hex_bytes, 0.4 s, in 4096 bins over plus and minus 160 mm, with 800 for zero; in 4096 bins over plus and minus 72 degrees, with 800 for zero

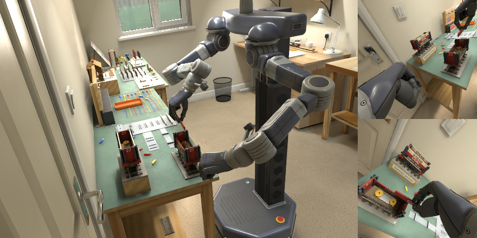R -56 529 1102, -4 100 5, -95 -3 -30, 0, tips 15 40 124, 23 55 126, 7 55 125, -10 43 56, -22 42 51. L 41 574 751, -13 92 37, 95 23 -23, 0, tips 21 -44 81, 17 -48 125, 6 -44 74, -10 -40 66, -22 -39 60. Base. Camera 719, -5 43 90, 99 11 0

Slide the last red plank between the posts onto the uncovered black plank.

B097267C57ED7F4807FFF800800800800800800800800800800800800800800800800800800800800800FFF800800800800800800800800800800800800800800800800800800
